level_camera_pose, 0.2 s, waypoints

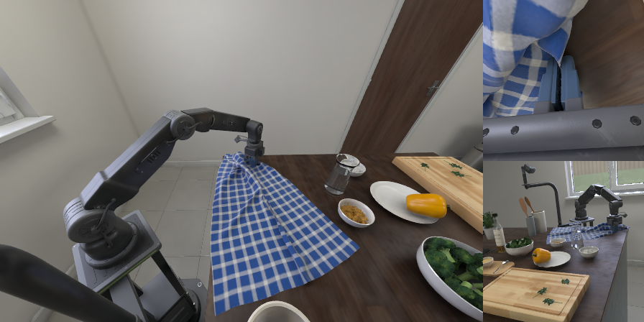R 59 477 639, 1 100 0, 47 -1 88, 2. Camera 492, 0 59 81, 100 0 0
R515619410501600500547499588002

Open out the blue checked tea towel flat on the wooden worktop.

R515617410500600500547499588000
